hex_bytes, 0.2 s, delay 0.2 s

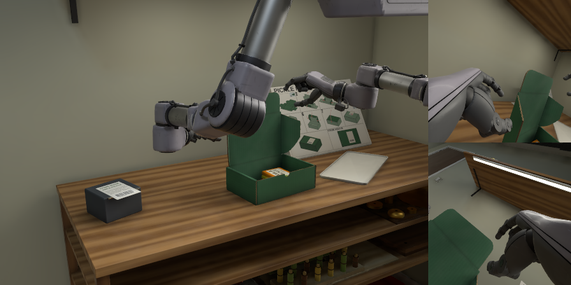R 249 237 1392, -69 50 52, -48 -86 19, 29, tips 15 16 125, 23 77 126, 5 44 75, -11 41 66, -27 37 60. L -11 324 1270, 76 43 49, 36 36 -86, 29, tips 15 -16 124, 23 -77 125, 5 -44 74, -11 -40 66, -27 -38 59. Base. Camera 525, -1 27 96, 100 3 0

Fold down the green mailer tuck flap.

800800800800800800B1E8008008007FF80F800800800800800800800800800800800800800800800800B3C800800800800800800800800800800800800800800800800800800
